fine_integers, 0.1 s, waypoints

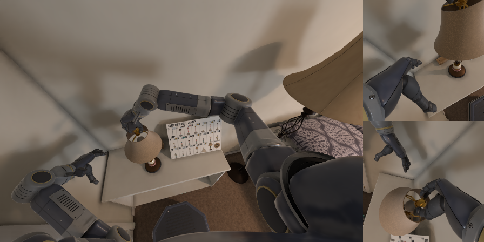R 482 120 464, 0 -1 -100, 45 89 -1, 35, tips 15 22 124, 24 71 126, 7 72 126, -10 41 64, -21 40 58. L 393 316 343, -2 -21 -98, -100 9 0, 96, tips 15 22 117, 21 -116 120, 4 -117 119, -12 -117 115, -28 -113 96. Base. Camera 109 -17 937, 62 -15 -77, -23 -97 0
48211,12038,46442,7243,30503,-205,3461,1475,2195,12426,2417,7118,12570,660,7195,12562,-963,4136,6438,-2149,3954,5826,39336,31552,34298,20092,-21981,2174,9600,1526,2182,11713,2069,-11566,11976,386,-11654,11936,-1236,-11683,11541,-2812,-11251,9640,0,0,0

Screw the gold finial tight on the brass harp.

48325,12063,46499,-3548,31278,-92,3479,1466,2210,12426,2416,7195,12571,661,7185,12565,-962,4111,6574,-2079,3933,5739,39373,31610,34299,20168,-21918,2148,9600,1530,2204,11703,2090,-11740,11753,389,-11655,11932,-1230,-11637,11531,-2849,-11336,9502,12,-21,5
